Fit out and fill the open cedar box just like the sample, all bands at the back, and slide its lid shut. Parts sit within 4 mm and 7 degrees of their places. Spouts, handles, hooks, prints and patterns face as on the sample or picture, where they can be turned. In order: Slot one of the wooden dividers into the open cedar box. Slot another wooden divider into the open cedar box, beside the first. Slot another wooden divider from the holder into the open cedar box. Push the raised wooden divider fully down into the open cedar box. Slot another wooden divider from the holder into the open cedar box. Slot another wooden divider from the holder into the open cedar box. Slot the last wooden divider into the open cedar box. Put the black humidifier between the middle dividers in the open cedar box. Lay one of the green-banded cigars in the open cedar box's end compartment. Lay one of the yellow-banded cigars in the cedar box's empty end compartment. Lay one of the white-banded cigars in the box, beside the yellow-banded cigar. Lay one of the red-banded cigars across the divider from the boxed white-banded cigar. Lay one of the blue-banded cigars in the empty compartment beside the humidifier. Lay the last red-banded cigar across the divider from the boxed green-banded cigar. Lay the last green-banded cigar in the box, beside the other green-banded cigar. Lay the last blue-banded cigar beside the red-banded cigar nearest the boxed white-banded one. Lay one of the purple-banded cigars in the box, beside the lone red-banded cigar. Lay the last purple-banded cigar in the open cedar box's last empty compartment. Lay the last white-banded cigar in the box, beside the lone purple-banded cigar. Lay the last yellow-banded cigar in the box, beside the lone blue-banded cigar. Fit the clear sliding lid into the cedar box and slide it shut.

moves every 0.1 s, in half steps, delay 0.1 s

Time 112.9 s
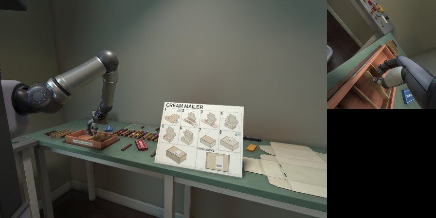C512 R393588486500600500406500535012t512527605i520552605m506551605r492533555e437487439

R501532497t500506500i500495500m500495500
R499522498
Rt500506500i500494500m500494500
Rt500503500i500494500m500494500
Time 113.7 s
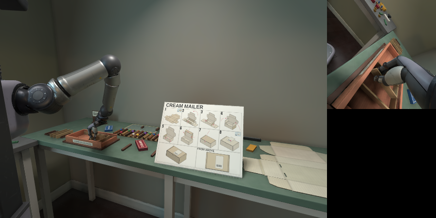C512 R394593485500600500406500535001t512531605i521544606m506545606r492533555e438490440

Ri499497498r500500497
R496500501t502509497
R494500502t501509497r500500498
R494500502r500500498
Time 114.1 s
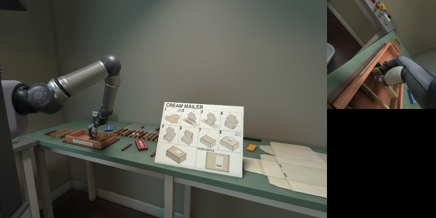C512 R394593485500600500406500535000t512533604i520545605m505545605r492533552e438490441

R494502502
Rr500500498
R496504500
R497506499r500500498
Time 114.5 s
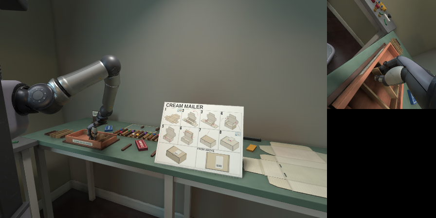C512 R393593485500600500406500535000t512533604i520545605m505545605r492533550e438490441

R499508498
hold
R500504500r500501499
hold
